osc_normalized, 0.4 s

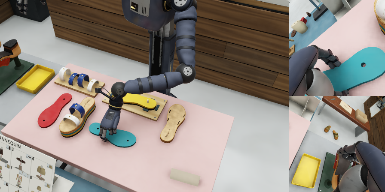R 469 -391 1204, 0 0 -100, 100 0 0, 96, tips 15 -12 123, 21 106 124, 4 106 125, -13 107 122, -28 104 102. L 633 209 836, 1 1 -100, -98 -22 -1, 53, tips 15 -12 124, 24 -78 125, 7 -82 125, -10 -41 59, -20 -37 58. Base. Camera 1164 813 1919, -55 -41 -73, -60 80 1

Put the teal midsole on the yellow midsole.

[0.000, 0.000, 0.000, 0.000, 0.000, 0.000, -1.00, 0.000, 0.000, 0.000, 0.000, 0.000, 0.000, 0.000, 0.000, 0.000, 0.000, 0.000, 0.000, 0.000, 0.000, 0.000, -0.007, -0.001, 0.141, 0.000, 0.000, -0.014, 0.20, 0.000, 0.000, 0.000, 0.000, 0.000, 0.000, 0.000, 0.000, 0.000, 0.000, 0.000, 0.000, 0.000, 0.000, 0.000, 0.000, 0.000, 0.000]
